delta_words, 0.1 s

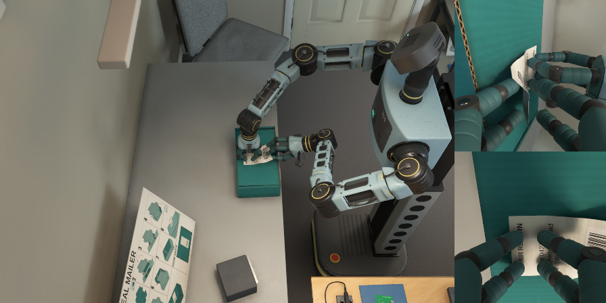R 14 1514 981, -1 100 0, 100 1 2, 13, tips 19 -14 131, 19 15 131, -19 15 131, -19 -14 131. L 102 1491 982, -91 40 9, -40 -92 -1, 16, tips 19 14 131, 19 -18 133, -19 -15 131, -19 15 131. Base. Camera 2409, -4 83 55, 100 5 0

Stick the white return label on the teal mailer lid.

R right 1 down 8 away 1 tipright 1 open 4t500495502i500500500m500500500r500493502 L right 3 tipaway 0 close 16t500500500i500506497m500499500r500500500 B500500500
